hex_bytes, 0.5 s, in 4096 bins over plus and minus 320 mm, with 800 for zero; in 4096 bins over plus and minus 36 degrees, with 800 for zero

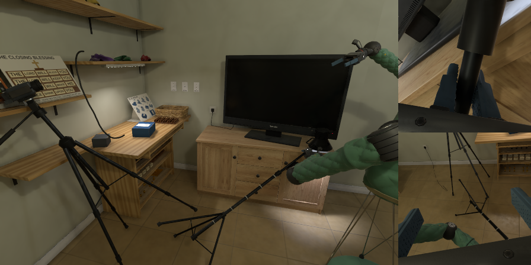R 878 18 1395, -90 44 -7, -8 0 100, 110. L 928 765 1729, -6 19 98, 50 86 -14, 18. Base. Camera 1458, 0 32 95, 100 0 0

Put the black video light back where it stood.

8008028018008008000068008428197FD7FA820FE3800800800
